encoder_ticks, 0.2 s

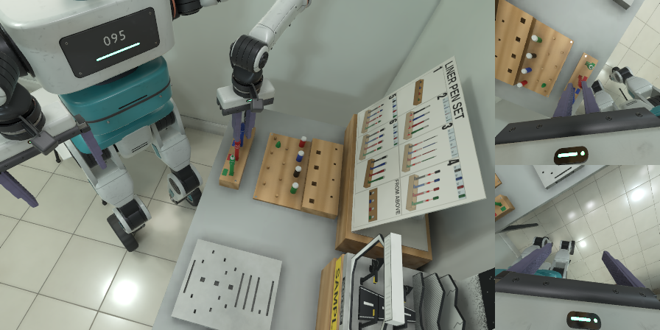R joints -17 133 38 133 -50 73 -123, 297 -225 262, 0 0 -100, 0 -100 0, 128. L joints 111 49 -109 125 -80 80 -126, 361 187 157, 0 0 -100, -32 -95 0, 22. Torso joints 366. Base. Camera 747 -195 817, -38 41 -83, 66 75 7
1858,3556,2478,3562,1478,2878,654,128,3313,2610,809,3471,1136,2960,612,22,366,0,0,2048

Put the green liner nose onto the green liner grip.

1859,3557,2478,3563,1479,2878,654,128,3311,2651,798,3433,1128,2970,644,22,366,0,0,2048
